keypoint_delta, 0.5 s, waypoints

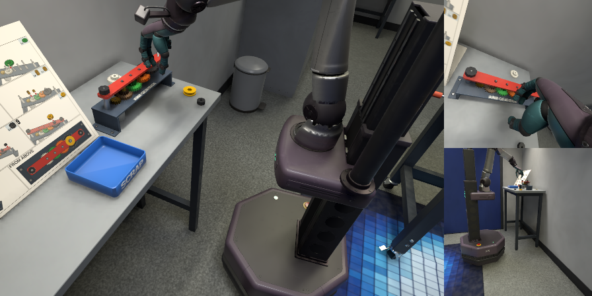R -132 380 703, 0 100 0, -71 0 71, 33, tips 15 23 124, 24 71 125, 6 71 125, -10 40 66, -22 39 60. Base. Camera 1357, 7 68 73, 99 -10 0

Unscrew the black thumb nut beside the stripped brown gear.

R393508437471501492530501512t500500500i500500500m500500500r500500500l500501500 B500500500
